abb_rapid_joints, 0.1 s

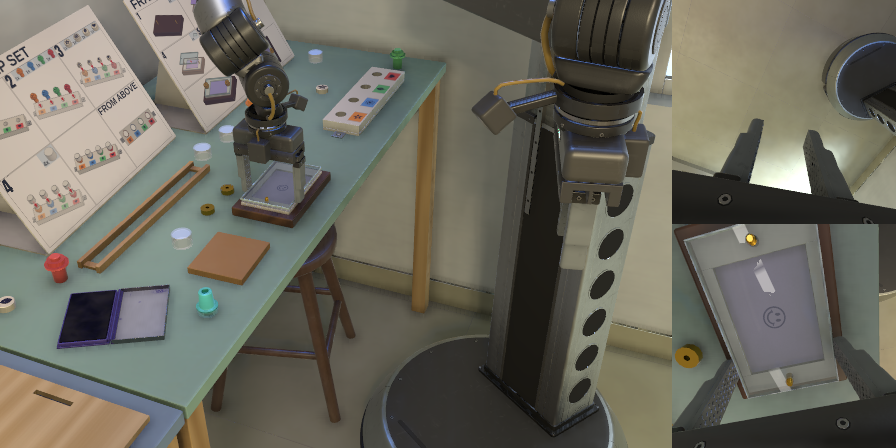R joints 70 37 -118 115 -59 -31 -52, 347 -256 40, 0 0 -100, -58 82 0, 91. L joints -36 122 32 130 -66 14 109, 382 418 351, 0 0 -100, -68 -74 0, 40. Torso joints 834. Base. Camera 866 804 781, -43 -70 -57, -84 54 -3
T_ROB_R: MoveAbsJ [69.6,37.1,-117.9,115.1,-58.7,-31.1,-51.8], vmax, fine, tool0;
T_ROB_R: g_MoveTo 90.9;
T_ROB_L: MoveAbsJ [-36.3,122.2,31.7,130.3,-66.5,13.5,108.8], vmax, fine, tool0;
T_ROB_L: g_MoveTo 39.9;
Set_torso [834.0];
Set_base [0.0,0.0,0.0];

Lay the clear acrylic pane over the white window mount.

T_ROB_R: MoveAbsJ [69.4,37.0,-117.9,114.9,-58.6,-31.2,-52.0], vmax, fine, tool0;
T_ROB_R: g_MoveTo 81.3;
